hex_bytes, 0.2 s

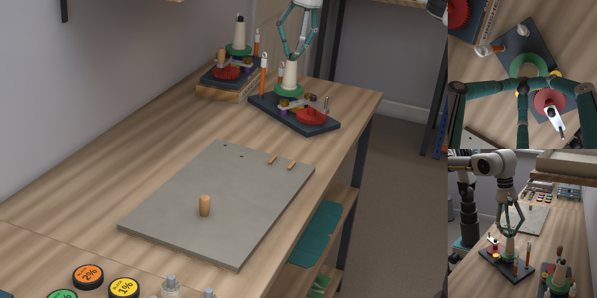R 223 570 1638, -13 99 6, 89 14 -44, 13, tips 0 -11 198, 12 8 199, -11 7 199. Base. Camera 746, 3 47 88, 100 -6 0

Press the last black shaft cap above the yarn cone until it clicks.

8057F67EE800800800EA68007CF80C84A82B8147BF822814800800800
